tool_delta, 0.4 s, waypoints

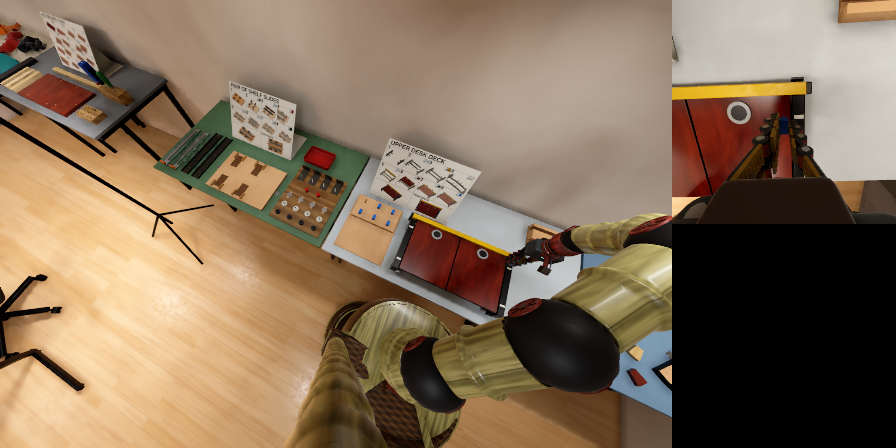R 723 908 228, -1 100 1, 90 1 -44, 13. Base. Camera 1054, 0 92 40, 100 0 0

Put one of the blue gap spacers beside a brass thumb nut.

R499518518499500500487 B500500500
